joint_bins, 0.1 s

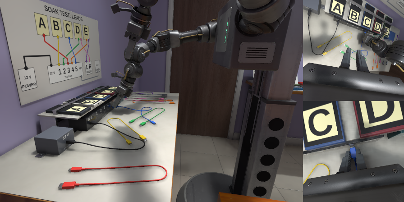R joints 80 -10 -106 58 -62 -28 -23, 638 46 39, 48 0 -88, 0 -100 0, 15. L joints 118 51 -102 128 -65 0 -6, 503 235 305, 39 -28 -87, 0 -95 31, 16. Torso joints 732. Base. Camera 314 873 321, 15 -95 -29, -99 -16 2

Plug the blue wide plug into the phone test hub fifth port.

128 127 128 125 129 130 126 0 128 128 128 128 128 128 128 37 128 128 128 128
